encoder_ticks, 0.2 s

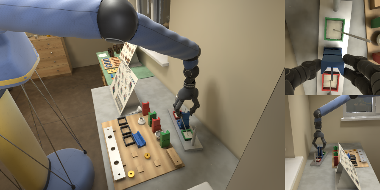R joints 88 35 -117 63 -64 10 -46, 924 -415 869, -1 -2 -100, -98 22 1, 39, tips 0 -31 176, 15 30 178, -15 30 178. Torso joints 844. Base. Camera 462 -1011 1471, 27 79 -54, 94 -34 -4
3044,2441,717,2762,1316,2159,1522,39,0,-31,176,15,30,178,-15,30,178,844,0,0,2048

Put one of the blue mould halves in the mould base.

3040,2440,716,2759,1320,2157,1521,24,0,-20,173,15,21,176,-15,21,175,844,0,0,2048
